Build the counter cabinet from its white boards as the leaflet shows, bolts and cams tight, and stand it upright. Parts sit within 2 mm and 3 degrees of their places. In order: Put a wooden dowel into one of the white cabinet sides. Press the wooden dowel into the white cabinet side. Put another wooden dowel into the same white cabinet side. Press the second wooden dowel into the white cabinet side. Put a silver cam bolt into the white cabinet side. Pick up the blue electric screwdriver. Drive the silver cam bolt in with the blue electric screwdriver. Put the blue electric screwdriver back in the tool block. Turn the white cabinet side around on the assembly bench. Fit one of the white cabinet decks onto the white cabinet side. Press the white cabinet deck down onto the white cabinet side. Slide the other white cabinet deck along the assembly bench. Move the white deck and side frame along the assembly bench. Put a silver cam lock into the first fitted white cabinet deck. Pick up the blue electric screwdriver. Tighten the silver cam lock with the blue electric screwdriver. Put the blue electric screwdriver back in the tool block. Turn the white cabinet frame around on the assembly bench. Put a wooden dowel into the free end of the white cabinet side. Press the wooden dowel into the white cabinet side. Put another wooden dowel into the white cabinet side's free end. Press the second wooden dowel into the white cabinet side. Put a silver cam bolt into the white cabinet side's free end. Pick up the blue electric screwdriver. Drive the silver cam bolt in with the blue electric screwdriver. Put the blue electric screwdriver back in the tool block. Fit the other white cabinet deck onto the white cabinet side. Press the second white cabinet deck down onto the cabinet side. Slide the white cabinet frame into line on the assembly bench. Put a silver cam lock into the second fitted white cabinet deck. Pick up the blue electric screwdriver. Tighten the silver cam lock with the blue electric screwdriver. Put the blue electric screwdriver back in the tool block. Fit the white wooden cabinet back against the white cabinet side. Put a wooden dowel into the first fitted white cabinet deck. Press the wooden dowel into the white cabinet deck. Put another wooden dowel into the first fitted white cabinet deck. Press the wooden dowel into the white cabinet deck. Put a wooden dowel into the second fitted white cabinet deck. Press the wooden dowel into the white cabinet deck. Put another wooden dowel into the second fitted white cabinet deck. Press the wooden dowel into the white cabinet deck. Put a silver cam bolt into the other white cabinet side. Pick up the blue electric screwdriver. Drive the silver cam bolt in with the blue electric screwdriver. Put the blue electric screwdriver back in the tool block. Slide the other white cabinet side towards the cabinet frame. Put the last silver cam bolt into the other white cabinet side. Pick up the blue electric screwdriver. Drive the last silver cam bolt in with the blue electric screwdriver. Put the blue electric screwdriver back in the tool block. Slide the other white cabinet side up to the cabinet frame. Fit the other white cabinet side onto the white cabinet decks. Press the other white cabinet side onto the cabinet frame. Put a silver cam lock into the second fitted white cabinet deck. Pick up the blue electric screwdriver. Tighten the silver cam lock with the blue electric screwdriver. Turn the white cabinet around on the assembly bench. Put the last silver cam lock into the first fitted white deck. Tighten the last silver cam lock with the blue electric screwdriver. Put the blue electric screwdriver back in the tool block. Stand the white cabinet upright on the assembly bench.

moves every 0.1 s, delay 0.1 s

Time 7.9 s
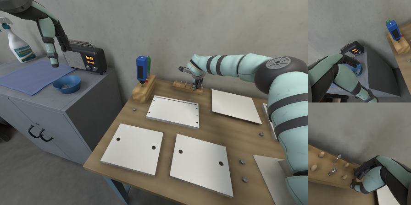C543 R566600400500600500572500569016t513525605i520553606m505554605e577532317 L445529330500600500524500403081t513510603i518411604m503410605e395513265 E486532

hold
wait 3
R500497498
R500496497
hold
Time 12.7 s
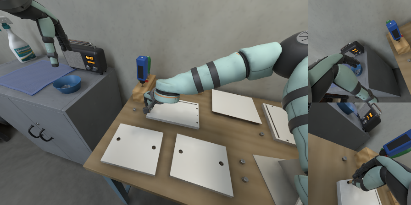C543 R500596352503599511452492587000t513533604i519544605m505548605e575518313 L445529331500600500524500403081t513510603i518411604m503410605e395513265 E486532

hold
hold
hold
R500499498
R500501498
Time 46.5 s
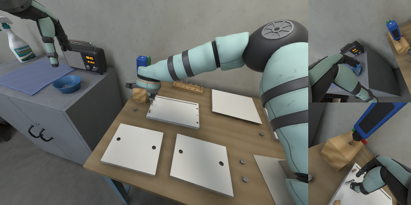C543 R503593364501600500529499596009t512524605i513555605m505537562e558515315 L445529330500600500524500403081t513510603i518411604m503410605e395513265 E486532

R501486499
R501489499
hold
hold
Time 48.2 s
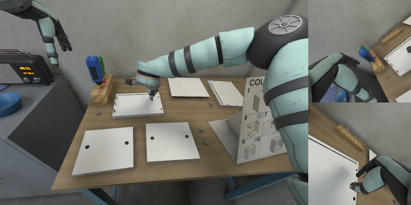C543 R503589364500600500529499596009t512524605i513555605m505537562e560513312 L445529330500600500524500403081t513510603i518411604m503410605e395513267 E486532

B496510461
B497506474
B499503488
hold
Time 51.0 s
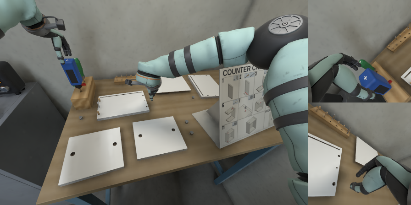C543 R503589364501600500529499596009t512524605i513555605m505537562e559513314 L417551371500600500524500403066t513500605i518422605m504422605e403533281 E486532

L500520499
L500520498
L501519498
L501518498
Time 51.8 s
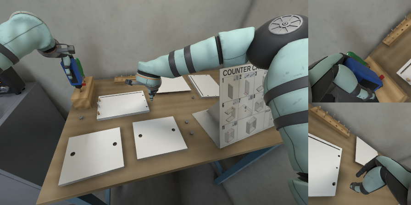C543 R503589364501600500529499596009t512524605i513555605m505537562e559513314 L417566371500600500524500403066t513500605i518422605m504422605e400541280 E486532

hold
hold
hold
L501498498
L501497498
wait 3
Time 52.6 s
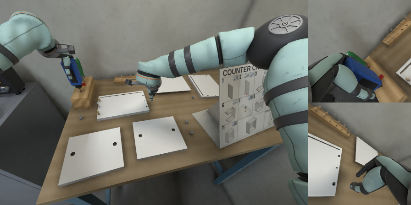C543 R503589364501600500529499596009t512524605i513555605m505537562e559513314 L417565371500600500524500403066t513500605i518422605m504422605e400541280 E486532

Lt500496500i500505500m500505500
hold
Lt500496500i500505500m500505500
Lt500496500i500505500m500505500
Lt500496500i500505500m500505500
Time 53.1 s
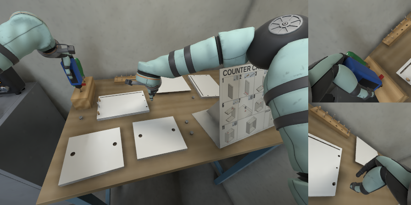C543 R503589364501600500529499596009t512524605i513555605m505537562e559513314 L417565371500600500524500403056t513496605i518427605m504427605e400541280 E486532

Lt500496500i500505500m500505500
Lt500496500i500505500m500505500
Lt500496500i500505500m500505500
Lt500496500i500505500m500505500
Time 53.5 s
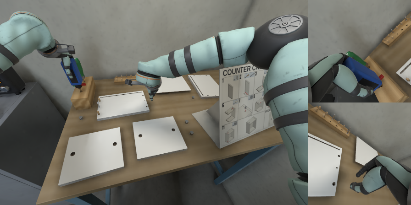C543 R503589364501600500529499596009t512524605i513555605m505537562e559513314 L417565371500600500524500403046t513491605i518433605m504433605e400541280 E486532

Lt500496500i500502500m500505500
Lt500498500i500502500m500501500
Lt500491499i500506499m500503499
Lt501484497i500512498m500506498
Lt501482497i500513498m500507498
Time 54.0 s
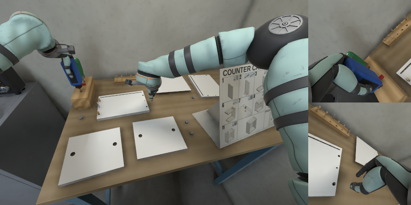C543 R503589364501600500529499596009t512524605i513555605m505537562e559513314 L417566371500600500524500403038t513486604i518436605m504435605e400541279 E486532

Lt501481496i499516497m500510498
hold
hold
hold
R498498500 L501490498
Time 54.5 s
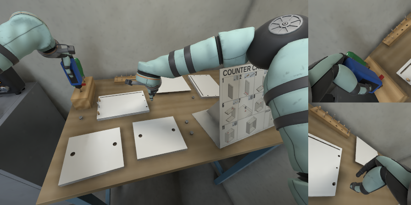C543 R503589364501600500529499596009t512524605i513555605m505537562e559513314 L417565371500600500524500403037t513486604i517437605m503436605e400541279 E486532

R495497501 L501481498
R490498501 L501472498
R486501502 L502464498
R484503503 L502462497
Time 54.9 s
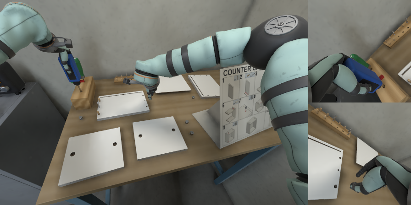C543 R500589365501600500529500596009t512524605i513555605m505537562e555514314 L417557371500600500524500403037t513486604i517437605m503437606e402535280 E486532

R484504504500499501500 L504463496
R485505504 L516468490501500500500
R486506503 L530475482502500501500
R486507503 L541492475502500501500
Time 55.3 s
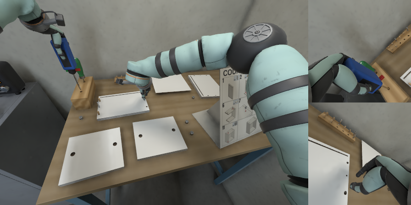C543 R492592367500600500529500596009t512524605i513555605m505537562e548518315 L422544368500600501523501403037t513486604i517437605m503437606e404529280 E486532

R487507503 L545510473502500501500
R490507502 L535522479502500500500
R494506501 L521524487
R497503500 L510515493
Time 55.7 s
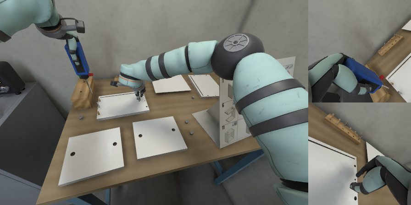C543 R487596369500600500529500596009t512524605i513555605m505537562e543522316 L437549359499600505524505403037t513486604i517437605m503437606e400532278 E486532

R500500499 L504504497
L502498498
hold
hold
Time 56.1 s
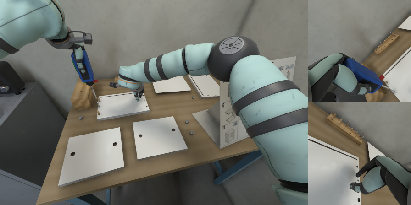C543 R487596369500600500529500596009t512524605i513555605m505537562e543522316 L439552358499600504524504403037t513486604i517437605m503437606e400533278 E486532

hold
hold
R502498499
hold
hold
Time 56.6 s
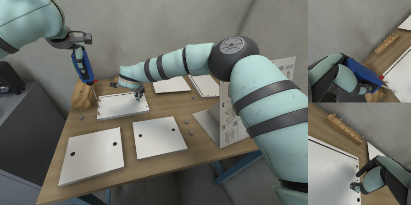C543 R487596369500600500529500596009t512524605i513555605m505537562e543522316 L439552359499600504524504403037t513486604i517437605m503437606e400533278 E486532

R501498498
hold
Lt500480496i500514497
L502498499498500500500
L502499499497500499500
hold
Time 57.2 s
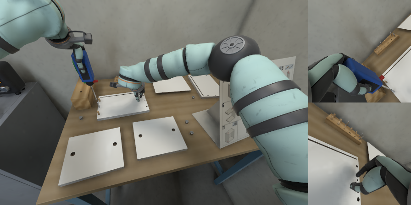C543 R487596369500600500529500596009t512524605i513555605m505537562e543522316 L439552359500600502523502403037t513486604i517437605m503437606e401533279 E486532

hold
hold
R500502499 L502496497
R500507499
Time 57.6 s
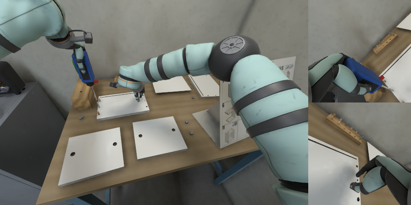C543 R487597369500600500529500596009t512524605i513555605m505537562e543523316 L439552358500600501524501403037t512486604i517437605m503437606e401532279 E486532

R501508498 L502498498
R501507498 L501499499
R501505499 L501499499
R501504499 L501500498
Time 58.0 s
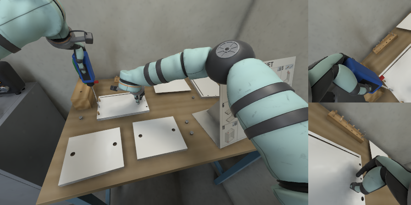C543 R487601369500600500529500596009t512524605i513555605m505537562e542525316 L440553358500600501524501403037t512486604i517437605m503437606e401533279 E486532

R501503499 L501500498
R501503499 L501499498
R501505499 L501500499
R501507499 L500501500
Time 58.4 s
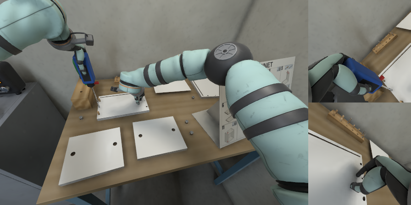C543 R486601370500600500529500596009t512525604i513555605m505537562e542526317 L440554358500600502524501403037t512486604i517437605m503437606e401533279 E486532

R501508499 L500501500
R502509499t501499500 L501501501
L501502501
Ri500499501 L501503501
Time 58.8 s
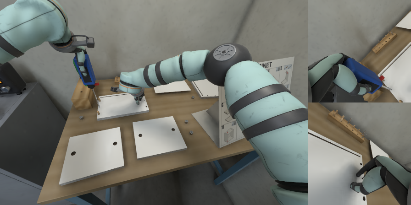C543 R486602370499600501529500596009t513524604i513555605m505537562e542526318 L440555359500600501524501403037t512486604i517437605m503437606e401534280 E486532

Rt501505499i501496499 L501502501
Rt501513497i502489497m500500498 L501501500
Rt502520494i503483494m500500497 L501501500
Rt502518495i502486495 L501501500
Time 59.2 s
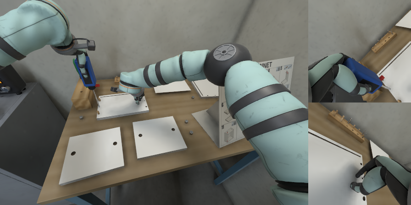C543 R486602370499600500528500596000t513530603i515545603m505537561e542526318 L439557359500600502524501403037t512486604i517437605m503437606e400535280 E486532

Rt499494502i498509503m500500502 L501500501
Rt499487504 L501499501
Rt499484504i498511503
Rt499483504i498512503 L501499500
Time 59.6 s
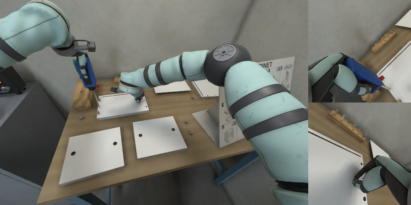C543 R486602370499600501529500596000t514533602i514546603m505537562e542526318 L439558359500600501524501403037t512487604i517438605m503437606e400536280 E486532

Rt499482504i498512503
Rt499481504i498513503
Rt498481503i498512502 L501499500
Rt498481502i498513502
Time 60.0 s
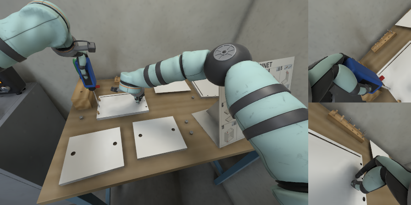C543 R486602370499600501529500596004t514528604i513552605m505537563e542526318 L439558359500600501524501403037t512487604i517438605m503437606e400536280 E486532

Rt498482502
Rt498484502i498509502 L501499500
hold
L501499500
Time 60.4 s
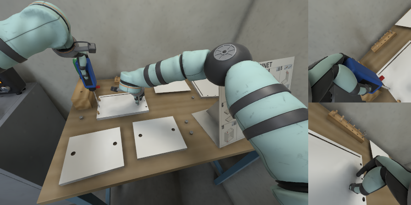C543 R486601370499600501529500596015t513519605i512557606m505537563e542526318 L440559359500600501524501403037t512487604i517438605m503437606e400536280 E486532

Rt499491501i499506501
R502510499t499493501 L501500501
Rt499496500i499505500 Lt502480496m500509497
Rt499498500i499504500
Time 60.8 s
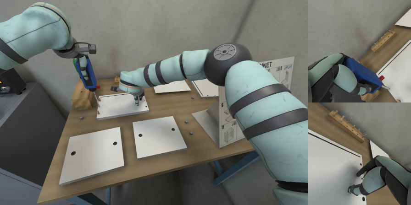C543 R486601370499600500529500596019t512516606i512558606m505537563e542526318 L440559359500600502524501403037t512487604i517438605m503437606e400536280 E486532

Rt499500500i500503500 L501499500
Rt500502500
Rt500503500i500502501 L500499501
Rt500505499i500501500 L501499501
Rt500506499i500499500
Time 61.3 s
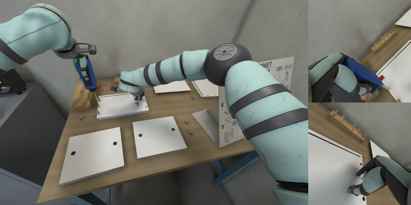C543 R486601370499600500529500596019t512516606i512558606m505537563e542526318 L439560359500600502524501403037t513487604i517438605m503437605e400537280 E486532

Rt500508499
Rt500509499i500498500
Rt501511499i501497500
Rt501512498
Rt501512498i501496500
Rt501511498i501495500
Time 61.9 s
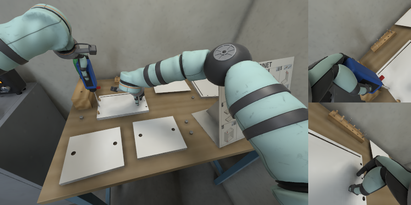C543 R486601370499600501529500596013t512522605i512558606m505537563e542526318 L440560359500600502524502403037t513487604i517438605m503437605e400537280 E486532

Ri501496500
Rt500499500 L500498501
Rt500495501 L500499501
hold
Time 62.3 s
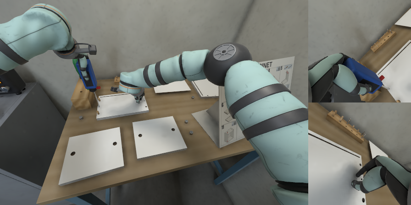C543 R486601370500600502529498596005t513529603i513555606m505537563e541526318 L439560359500600501524501403037t513487604i517438605m503437605e400537280 E486532

Rt500496501
Ri500498499
Rt500496501
hold
Rt500495501
Ri501497500
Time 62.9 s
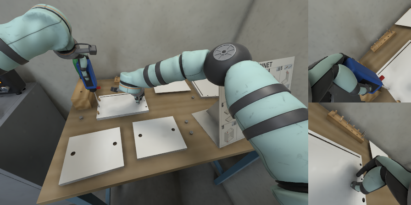C543 R486602370500600501529499596007t513527604i513556605m505537563e541526318 L440560359500600501524501403037t513487604i517438605m503437605e400537280 E486532

Rt500494501i501496500
hold
Rt500493502
hold
hold
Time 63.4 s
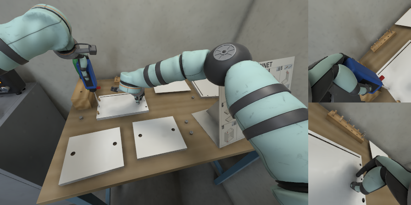C543 R486601370500600502529499596008t513526604i513555605m505537563e541526317 L440560359500600501524501403037t513487604i517438605m503437605e400537280 E486532

Rt499493501
Rt499492501 L500495500
L500489500
Rt499491501 L500485500
Ri500497500 L501485500
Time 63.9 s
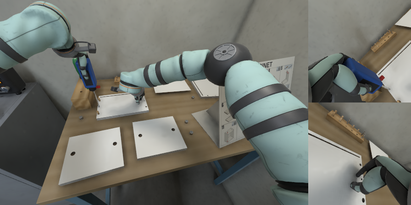C543 R486601370499600502529499596008t513525604i513555605m505537563e542526317 L439557359500600501524501403037t513487604i517438605m503437605e400535280 E486532

L500486500
L498488501
L498491501
L499495501
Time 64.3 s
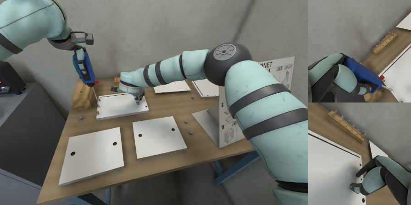C543 R486601370499600502529499596011t512522604i512555606m505537563e541526317 L439552359500600501524501403037t513487604i517438605m503437605e401533280 E486532

Rt500495501
Rt500496501i500496499
hold
Rt501498502
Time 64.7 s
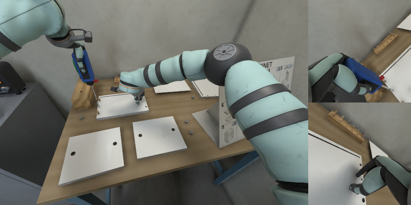C543 R486601370499600501529499596012t512521605i513554606m505537563e542526318 L439552360500600502524501403037t513487604i517438605m503437605e401533280 E486532

Rt501498501 L500500501
Rt501498501 L499501501
Ri500502500 L500501501
Ri500503500
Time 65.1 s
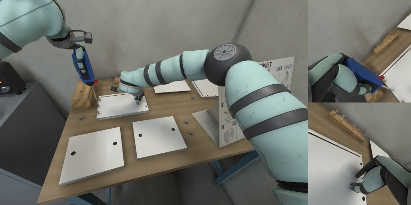C543 R486601370499600500529500596008t512524605i513551605m505537563e542526318 L438553360500600502524501403037t513487604i517438605m503437605e401533280 E486532

hold
Ri499503501
Rt501497501
Ri499503501
L501499501
Rt502497501 L501500501
R502509500500500499500i500504501 L501501501
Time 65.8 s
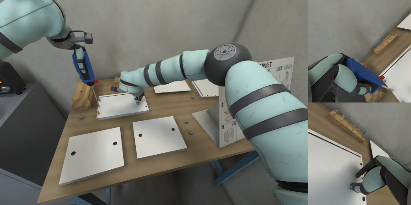C543 R486601370499600500528500596009t512524605i513553605m505537563e542526318 L439553360500600502524501403037t513487604i517438605m503437605e401533281 E486532

L501501500
L501501500
Rt502498501i499505501 L501501501
L501502501t500480496
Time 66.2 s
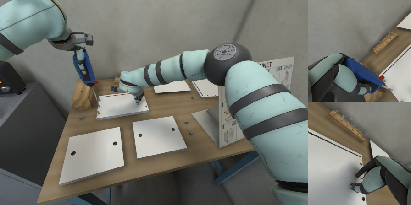C543 R486601370499600500528500596009t512523605i513553605m505537563e542526318 L439554360500600502524502403037t513487604i517438605m503437605e401534281 E486532

L500502501
Ri499505501 L500502501
L501503500
Ri499505500 L501504500
